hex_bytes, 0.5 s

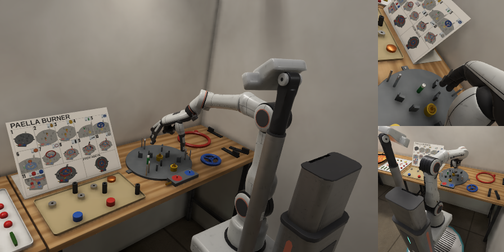R -28 643 1272, -5 100 0, -97 -5 23, 133, tips 22 -11 176, 33 143 178, 9 144 178, -14 57 94, -31 56 84. Base. Camera 760, 5 39 92, 99 -12 0

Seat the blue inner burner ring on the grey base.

4E835C7C48407E981C077800800800800800800800800800800800800800800800800800800
